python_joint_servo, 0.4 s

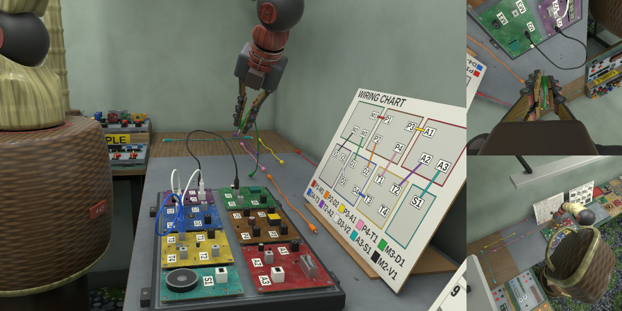R joints 0 20 26 94 31 67 70, 508 132 1013, -34 48 -81, -94 -10 34, 11. Torso joints 256. Base. Camera 711 -701 1160, -25 93 -26, 96 26 1
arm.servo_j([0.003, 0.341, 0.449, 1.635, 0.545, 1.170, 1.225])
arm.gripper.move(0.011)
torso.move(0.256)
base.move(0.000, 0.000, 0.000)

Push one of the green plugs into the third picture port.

arm.servo_j([0.283, 0.403, 0.601, 1.665, 0.948, 1.175, 0.619])
arm.gripper.move(0.007)
